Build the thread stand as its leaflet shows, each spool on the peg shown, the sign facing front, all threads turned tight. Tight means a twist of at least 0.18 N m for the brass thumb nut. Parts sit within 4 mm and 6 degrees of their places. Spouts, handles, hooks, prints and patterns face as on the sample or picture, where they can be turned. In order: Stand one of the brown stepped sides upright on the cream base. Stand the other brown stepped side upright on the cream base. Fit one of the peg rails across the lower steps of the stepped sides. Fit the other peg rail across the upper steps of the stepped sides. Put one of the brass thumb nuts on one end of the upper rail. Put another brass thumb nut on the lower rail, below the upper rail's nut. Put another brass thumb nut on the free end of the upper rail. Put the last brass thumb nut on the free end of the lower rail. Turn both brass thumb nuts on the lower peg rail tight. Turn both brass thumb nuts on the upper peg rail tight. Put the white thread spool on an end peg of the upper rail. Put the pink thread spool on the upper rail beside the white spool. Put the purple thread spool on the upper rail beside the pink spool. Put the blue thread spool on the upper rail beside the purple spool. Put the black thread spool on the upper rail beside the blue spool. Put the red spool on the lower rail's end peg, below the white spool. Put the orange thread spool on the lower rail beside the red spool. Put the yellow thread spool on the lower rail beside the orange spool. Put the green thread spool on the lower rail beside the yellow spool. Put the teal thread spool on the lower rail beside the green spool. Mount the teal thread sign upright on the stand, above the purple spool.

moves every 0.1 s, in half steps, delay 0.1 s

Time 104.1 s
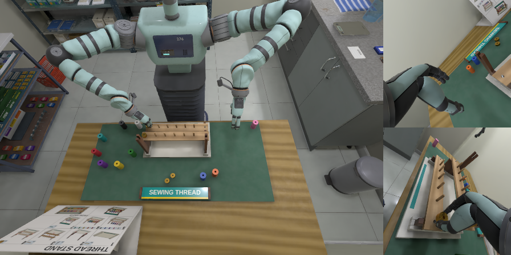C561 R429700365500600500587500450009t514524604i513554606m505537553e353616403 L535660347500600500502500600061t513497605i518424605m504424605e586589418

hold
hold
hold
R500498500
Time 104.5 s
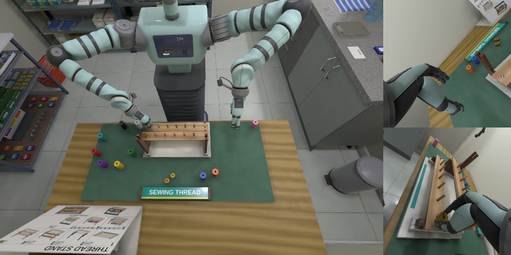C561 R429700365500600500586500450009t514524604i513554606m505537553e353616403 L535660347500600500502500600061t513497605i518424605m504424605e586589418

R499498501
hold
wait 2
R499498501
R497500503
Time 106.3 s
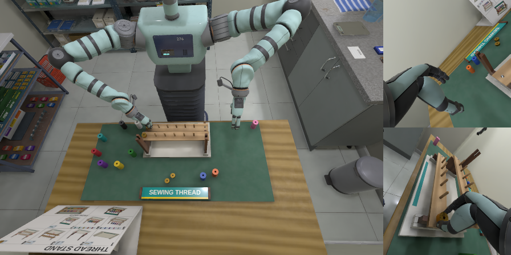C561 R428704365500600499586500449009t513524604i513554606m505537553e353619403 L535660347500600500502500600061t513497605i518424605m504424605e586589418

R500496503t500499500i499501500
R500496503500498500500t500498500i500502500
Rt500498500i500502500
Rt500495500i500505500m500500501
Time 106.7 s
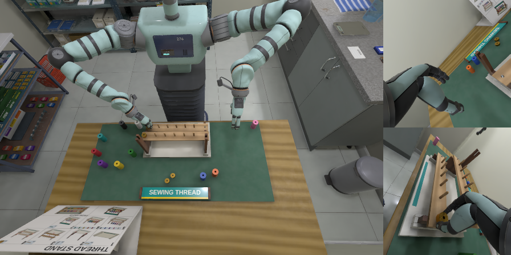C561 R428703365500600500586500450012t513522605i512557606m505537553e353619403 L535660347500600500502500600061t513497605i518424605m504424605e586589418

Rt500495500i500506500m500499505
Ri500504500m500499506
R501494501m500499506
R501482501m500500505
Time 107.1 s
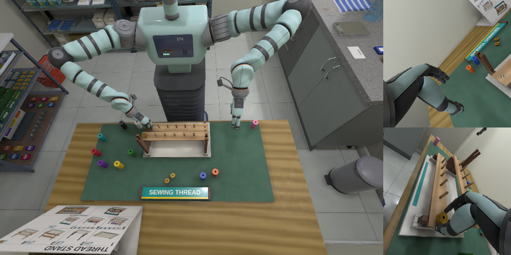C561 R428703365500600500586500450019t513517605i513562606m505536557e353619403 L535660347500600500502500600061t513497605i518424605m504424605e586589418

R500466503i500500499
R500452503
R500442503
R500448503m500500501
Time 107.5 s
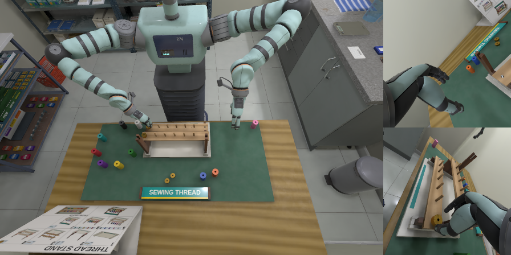C561 R428697365500600499586500450020t513517605i513562605m505536562e353613404 L535660347500600500502500600061t513497605i518424605m504424605e586589418

R500462503
R501478501
hold
hold
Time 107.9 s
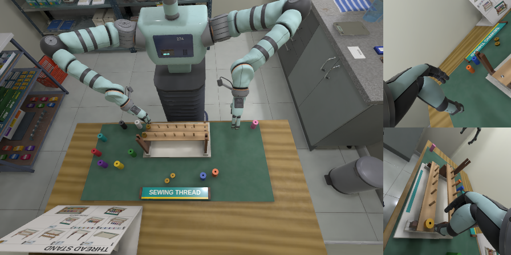C561 R428689365500600500586500450020t513517605i513562605m505536562e352608407 L535660347500600500502500600061t513497605i518424605m504424605e586589418

R500498503
B500499500
B502492501
B505479502
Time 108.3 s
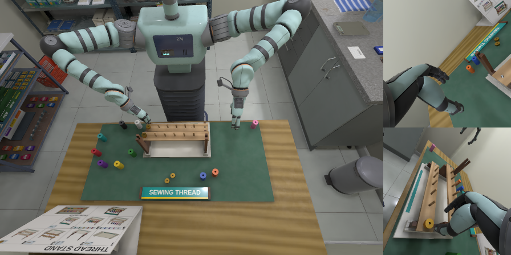C561 R428688365500600500586500450020t513517605i513562605m505536562e352608407 L535660347500600500502500600061t513497605i518424605m504424605e586589418

B508469504
B508469504
B505478502
hold
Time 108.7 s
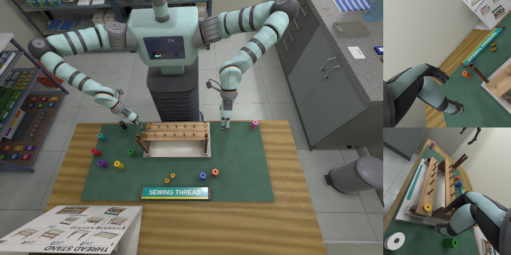C561 R415689361501600500587499451020t513517605i513562605m505536562e341608403 L522660344501600500501500600061t513497605i518424605m504424605e575589416

hold
hold
hold
hold
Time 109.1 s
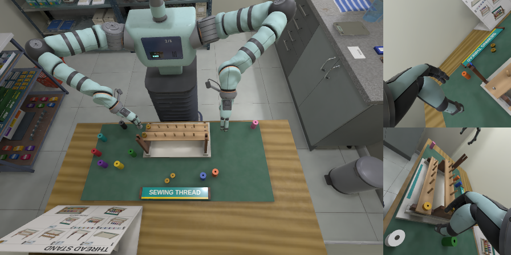C561 R417688362499600499587500451020t513517605i513562605m505536562e339608402 L524660345499600500501500600061t513497605i518424605m504424605e574590417

hold
hold
hold
hold
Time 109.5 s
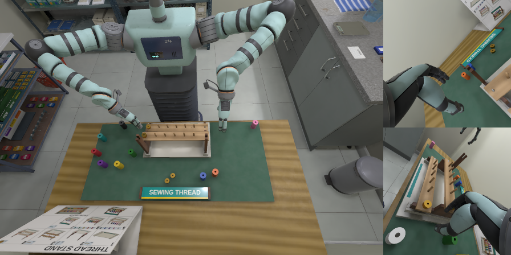C561 R415689361500600500587500451020t513517605i513562605m505536562e339608402 L521660344500600500501500600061t513497605i518424605m504424605e573589416

hold
Li500499500m499501500
Lt500503500i499496500m499509499
Lt500507500i497492500m500526487
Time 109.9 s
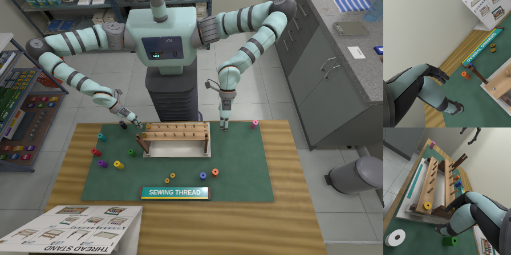C561 R416688362500600500587500451020t513517605i513562605m505536562e339608402 L523660345500600500501500600061t513498605i518424605m504424605e573589416

Lt500511499i496489499m501537467
Lt500510498i496491498m502529462
Lt500507499m501514470
hold
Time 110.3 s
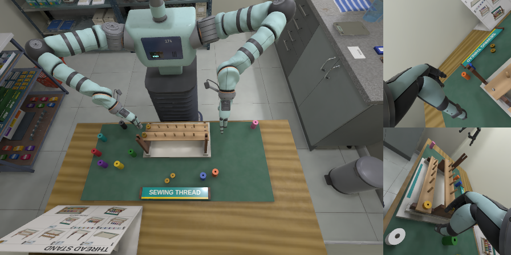C561 R415689362500600500587500451020t513517605i513562605m505536562e339608402 L522660345500600500501500600059t513508604i514412604m505462571e573589416

hold
hold
L486490494500498500500t500495501i500505500
L469486485500496500500t500489501i500511500
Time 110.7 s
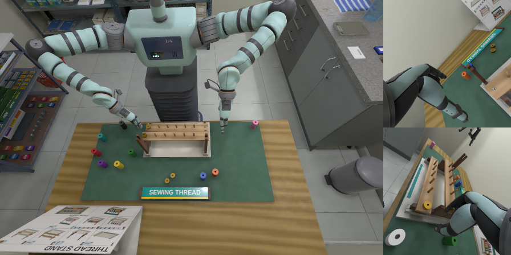C561 R416689362500600500587500451020t513517605i513562605m505536562e339608402 L522660345500600500501500600059t513510603i513415605m505464563e573589416

L450498473500494500500t500485501i500511500
L433514465500492500500t500487501
L423528460500492500500t500492500i500502499
L419534456499492501500t500493500i500504500m500500499
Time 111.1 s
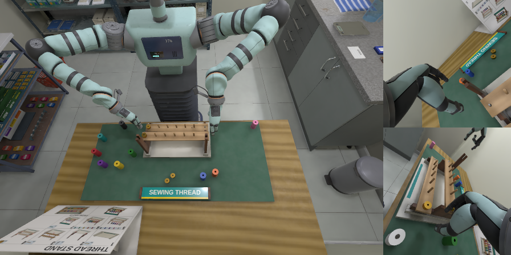C561 R416689362500600500587500451020t513517605i513562605m505536562e339608402 L510662338500600500495500600038t513496605i513427606m505464563e564586405

L420540454499490501500t500499500i500502500m501500500
L425546456497490500500t500499500i500502500
L429550455497492500500t500491499i500510499m500500499e414530436
L433554453499492501500t500499500i500501500m499500500
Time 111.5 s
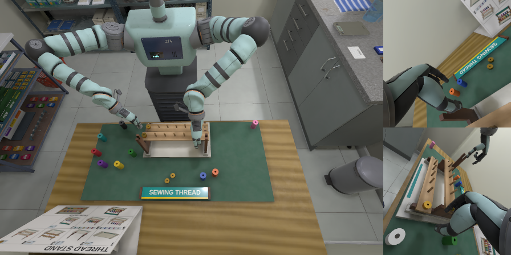C561 R415689362500600500587500451020t513517605i513562605m505536562e339608402 L493672327500600500488500599033t513492605i513430605m506464562e546589388

L437560452499492501500t500496500i500504500
L440564452499492501500t500503500i500496500m500500501
L443564452499492501500
L447568454497492500500
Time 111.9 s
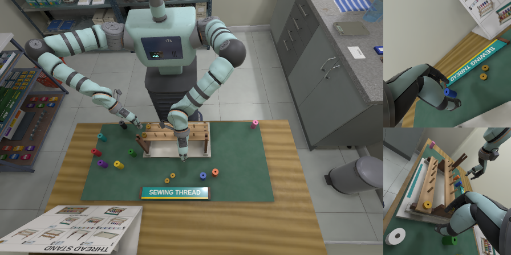C561 R415689362500600500587500451020t513517605i513562605m505536562e339608402 L478686316500600501482499598028t513489605i513433605m505464562e528600377

L452570455497492500500
L454570458497492503500
L463566464497494503500
L474560473
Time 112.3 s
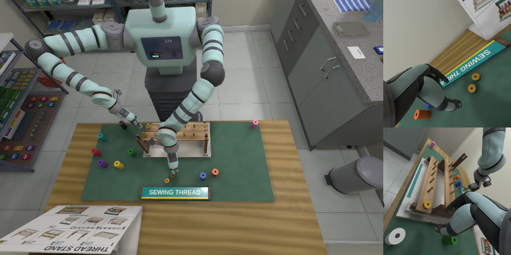C561 R415689362500600500587500451020t513517605i513562605m505536562e339608402 L467702306500600501476499597031t513491604i513431605m505464563e512617372

L486548486497498500500
L496534493
L501516499
hold
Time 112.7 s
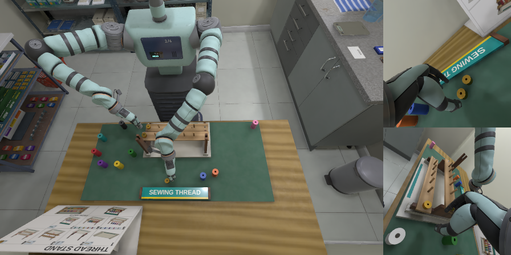C561 R415689362500600500587500451020t513517605i513562605m505536562e339608402 L464712302500600500475500597031t513491604i513431605m505464563e504631372

hold
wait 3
L504496502
hold
hold
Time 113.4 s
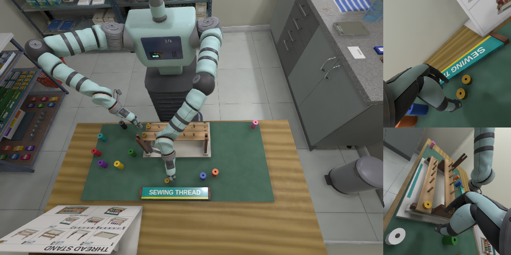C561 R415689362500600500587500451020t513517605i513562605m505536562e339608402 L464712302500600500475500597031t513491604i513431605m505464563e504631372

hold
L500514503t500494500i500506500e486514503
L498532504t500488500i500511500
L498536504t500487500i500512500
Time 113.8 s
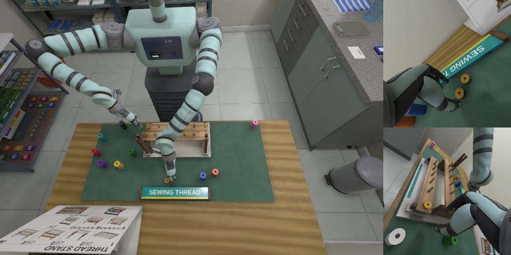C561 R415689362500600500587500451020t513517605i513562605m505536562e339608402 L464715302500600500475500597027t513488604i513433605m505464563e503632373

L500532503t500489500i500512500
L501522501t500500499i500501500
L503508503t501494498i501507498m500500498
L503502503t501487496i502513496m500500497
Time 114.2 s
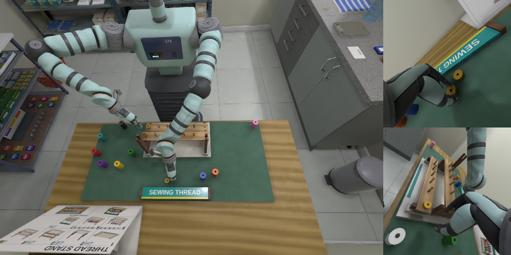C561 R415689362500600500587500451020t513517605i513562605m505536562e339608402 L463721302500600500475500597013t513479604i513443605m505464563e500639374

Lt501482495i502518494
Lm500500497
Lm500500497
Lt502483495
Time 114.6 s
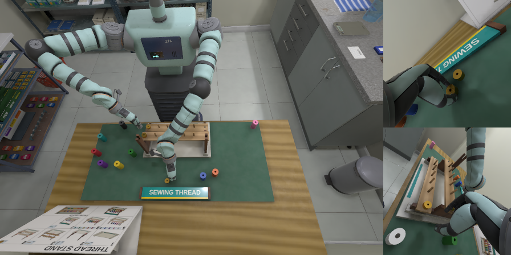C561 R415689362500600500587500451020t513517605i513562605m505536562e339608402 L463721302500600500475500597010t512477604i513446604m505463559e500640374

Lm500500497
L503494506
L504480510500504500500
L505460514500508500500m500500498
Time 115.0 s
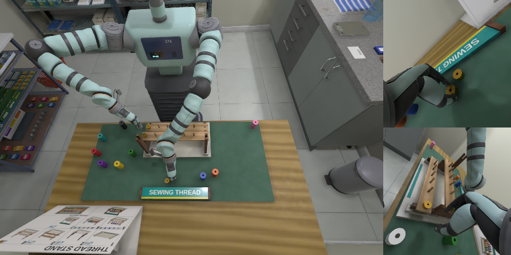C561 R415689362500600500587500451020t513517605i513562605m505536562e339608402 L463721303500600500475500597009t512477604i513446604m505463556e500639374

L509444527500518500500
L515432541500528500500e554414490
L520426556500536500500m500499498
L523424564500544500500
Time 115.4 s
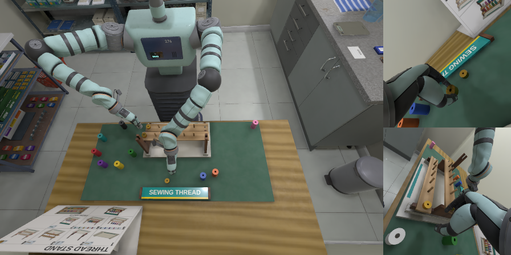C561 R415689362500600500587500451020t513517605i513562605m505536562e339608402 L465709309500600499491501600009t512477604i513446604m505463554e509624372

L523424567503548500500
L522426570503548500500
L524428571503550500500
L528430570503552500500e568436537
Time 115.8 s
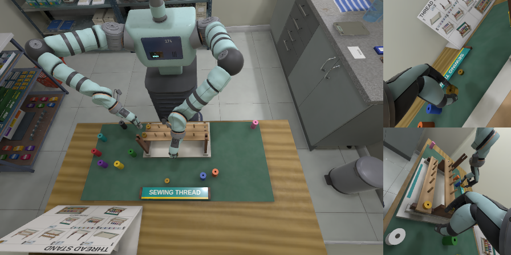C561 R415689362500600500587500451020t513517605i513562605m505536562e339608403 L470693324500600499527501596010t512477604i513446604m505462553e527607375

L534436567501554499500e564436544
L538444563501556499500e553438546
L544456555503552500500e540446545
L546466545503548500500e539460540
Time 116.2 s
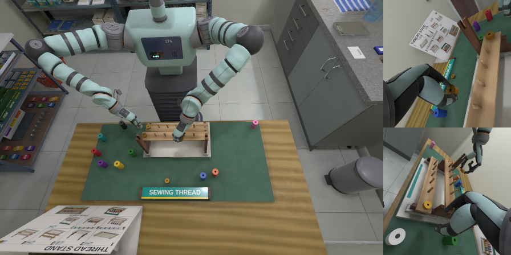C561 R415689362500600500587500451020t513517605i513562605m505536562e339608402 L477680338500600499563500578010t512477604i513446604m505462553e542593384

L550480535500546500500e561502535
L557492525500546500500
L566504523501548501500
L580516517501550501500
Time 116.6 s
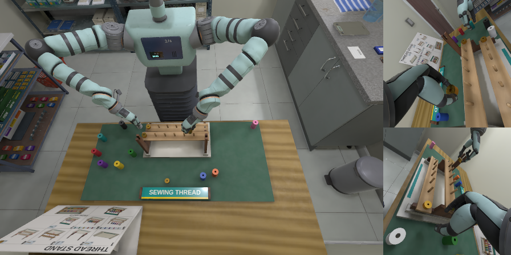C561 R415689362500600500587500451020t513517605i513562605m505536562e339608402 L489677344500600500586500551010t512477604i513446604m505462553e556593393

L583530512500548500500
L565540510500540500500
L542542507500526500500
L520534503500514500500
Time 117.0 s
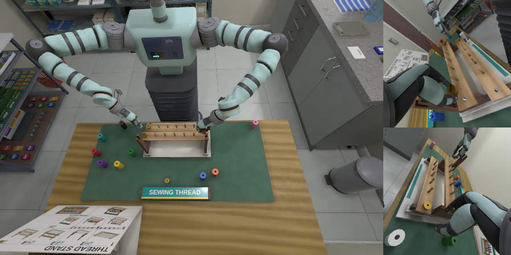C561 R416688362500600500587500451020t513517605i513562605m505536562e339608402 L504685347500600500598500521010t512477604i513446604m505462553e571611399

L506524503
hold
hold
hold
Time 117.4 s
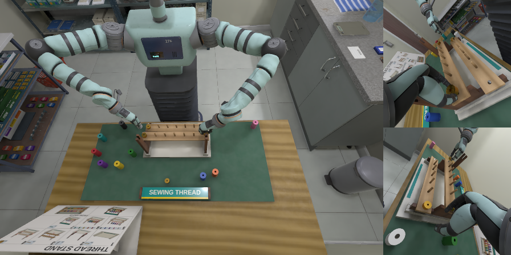C561 R416689362500600500587500451020t513517605i513562605m505536562e339608402 L506689347500600500599500517010t512477604i513446604m505462553e572616399

hold
L499498501
hold
L496498501
Le494496494
hold
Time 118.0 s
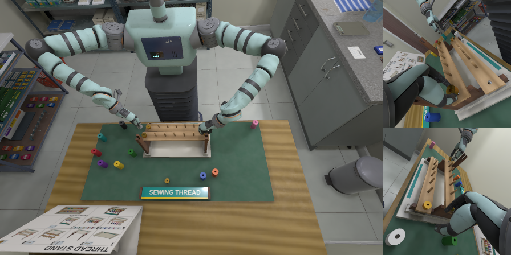C561 R416689362500600500587500451020t513517605i513562605m505536562e339608402 L506689347500600500599500517010t512477604i513446604m505462553e572616399

hold
hold
L501498501503500500500
L503500500507500502500
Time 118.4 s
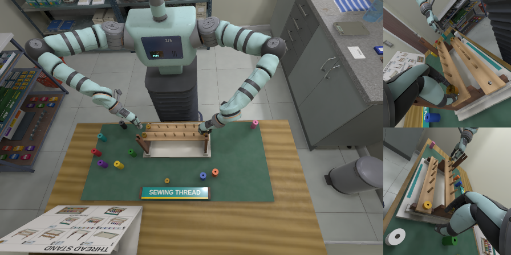C561 R416689362500600500587500451020t513517605i513562605m505536562e339607402 L505689347500600500599500517010t512477604i513446604m505462553e571615399

L501502501506500503500
L501504501
L500506503
L500506503
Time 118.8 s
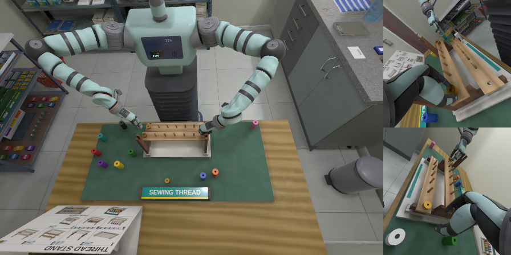C561 R416689362500600500587500451020t513517605i513562605m505536562e339607402 L506691346499600503599501517010t512477604i513446604m505462553e571616398

L500506503
L499504501t503483494i502515495
L499502501
hold
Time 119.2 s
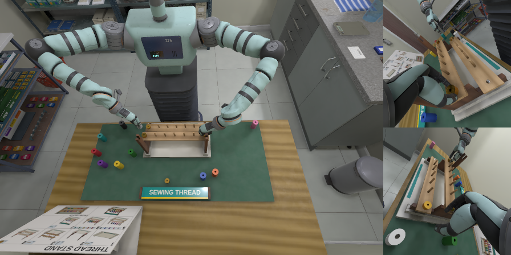C561 R416689362500600500587500451020t513517605i513562605m505536562e339607402 L506693346499600503599501517010t512476604i513446604m505462553e571618398

hold
Lt502489497i502510497
L500496503500502500500t500497500i500503500
Lt500501500i500499500
L500496503500498500500t500501500i500499500
Lt500502500i500498500
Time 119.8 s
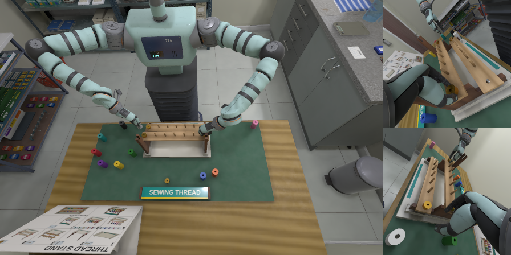C561 R416689362500600500587500451020t513517605i513562605m505536562e339607402 L506693346499600503599501516011t512477604i512444605m505462553e571618398

Lt500502500i500498500
Lt501504500i500496500
Li500497500m500500501
Lt500503500m500501505
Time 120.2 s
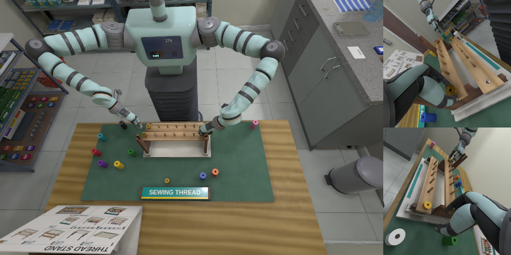C561 R416689362500600500587500451020t513517605i513562605m505536562e339607402 L506692347499600503599501517016t513480604i512441605m505462553e571618398

L499494501t500503500i500498500m500500505
L499478501t500508500i500492500m500500505
L493462501499500499500t500508500i500492500m500500505
L475448497496498498500
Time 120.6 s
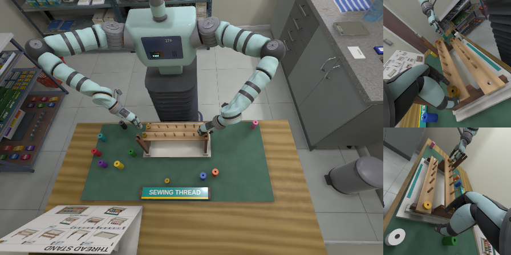C561 R416689362500600500587500451020t513517605i513562605m505536562e339607402 L506690346499600503599501517024t513486604i512435605m505463558e571617398

L454446489492494497500m500501503e476462484
L428468480489490494500m500500502e454460464
L412494471486488494500i500499500
L409510460483488494500
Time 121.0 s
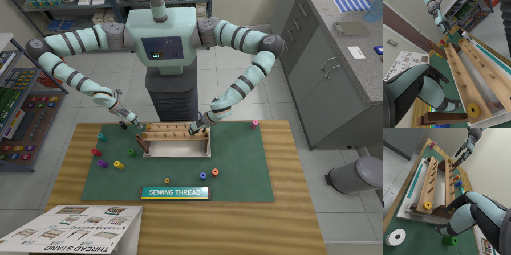C561 R416688362500600500587500451020t513517605i513562605m505536562e339608402 L493682342502600496597499523030t513490604i512432605m505464562e566609394

L416518450480486494500
L425522439480486494500
L434524431480486494500e394486452
L442524425480486494500e389492459
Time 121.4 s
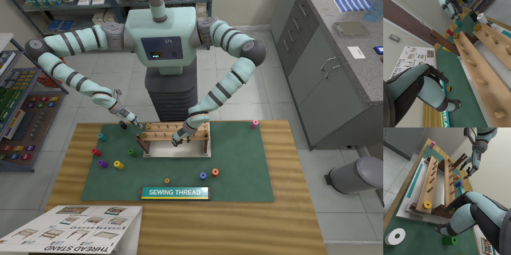C561 R415689362500600500587500451020t513517605i513562605m505536562e339608402 L476687330508598484594498533031t513490604i512431605m505463563e547605382

L447524421480486494500e390506466
L451528420480486494500e396524472
Re503502497 L454534420480488494500e400542476
L457544423482488495500
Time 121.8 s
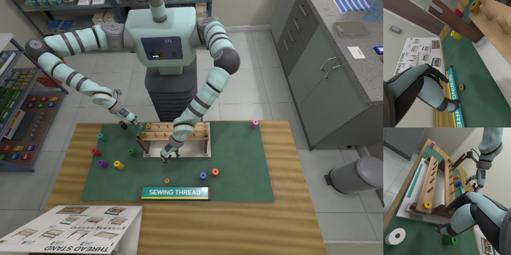C561 R415689362500600500587500451020t513517605i513562605m505536562e339608402 L464693312515595473591498542031t513490604i512431605m505463563e524606374

L462554431483488497500
L474560450487492495500
L485560467492494497500
L495552483493496498500
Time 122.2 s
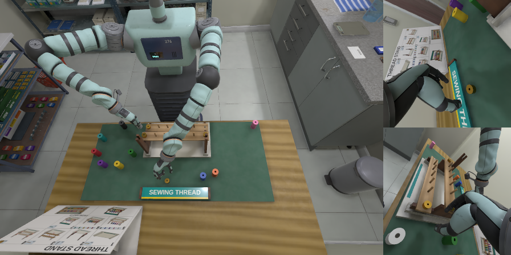C561 R415689362500600500587500451020t513517605i513562605m505536562e339608402 L456705298520592465587499549031t513490604i512431605m505463563e508622372

L502538496
L503518503
hold
L504498504
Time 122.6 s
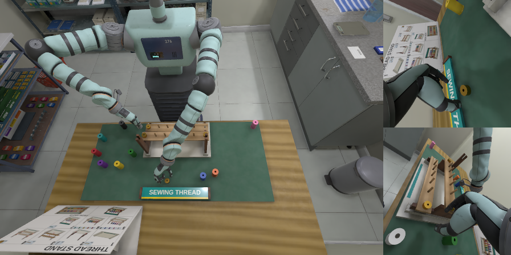C561 R415689362500600500587500451020t513517605i513562605m505536562e339608403 L455712296521591463587500550031t513490604i512431605m505463563e504632372

hold
hold
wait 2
L506496506
hold
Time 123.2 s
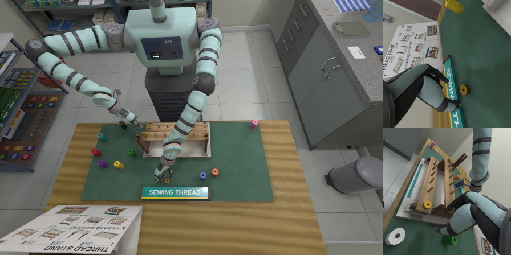C561 R415689362500600500587500451020t513517605i513562605m505536562e339608402 L456712296521591463587500550031t513490604i512431605m505463563e504632372

hold
hold
L500514506t500493500i500506500
L498532504t500488500i500511500
L500536503t500488500i500512500
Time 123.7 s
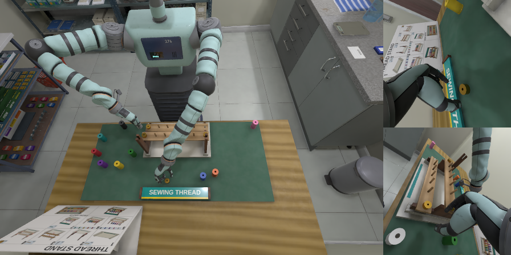C561 R415689362500600500587500451020t513517605i513562605m505536562e339608402 L456714296521591463587500550029t513489604i512432605m505463563e504633373

L503532503t500490500i501512500
L504520504t500492500i500505500
L503508506t500504500i500505500
Lt501499500i501504499
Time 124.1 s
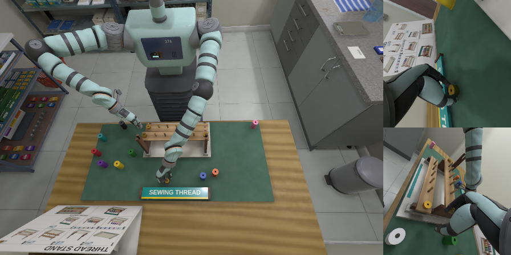C561 R415689362500600500587500451020t513517605i513562605m505536562e339608402 L456721296521591463587500550012t513478604i513444606m505463563e503642374

L501500504t502492498i502511497m500500497
Lt502483495i503516494
Lt501482495i502516494
Lt501481494i502517494m500500497
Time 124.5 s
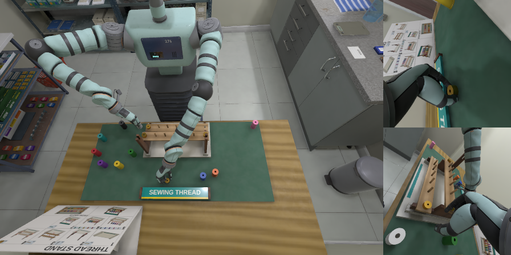C561 R415689362500600500587500451020t513517605i513562605m505536562e339608402 L456722296521591463587500550011t513478604i514447605m506463560e503643374

hold
L503492506m500500497
L506476506t502483495m500500497
L511454509
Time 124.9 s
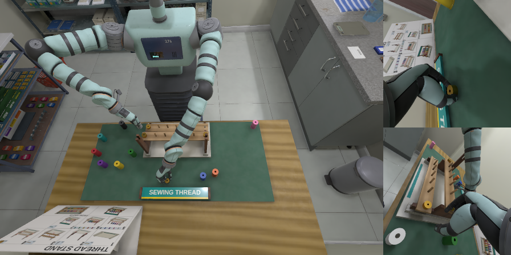C561 R415689362500600500587500451020t513517605i513562605m505536562e339608402 L456722296521591463587500550010t512477604i513447605m506463558e503643374

L522436517500502500500e543428487
L535424528501504501500m500500498e570424489
L546414536501506501500e586424495
L554414542500508500500
